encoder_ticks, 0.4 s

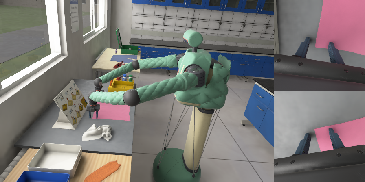R joints 73 28 -91 73 78 -77 -48, 916 -144 13, -1 0 -100, -100 -6 1, 50. L joints 81 31 -104 77 86 -70 -39, 897 165 13, -1 0 -100, -100 -6 1, 50. Torso joints 761. Base. Camera 544 1641 978, -1 -91 -42, -100 -2 8
2880,2371,1017,2876,2939,1169,1501,50,2966,2397,865,2922,3029,1253,1610,50,761,0,0,2048

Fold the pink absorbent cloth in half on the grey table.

2878,2373,1018,2877,2936,1174,1502,7,2965,2398,864,2923,3023,1258,1613,13,761,0,0,2048
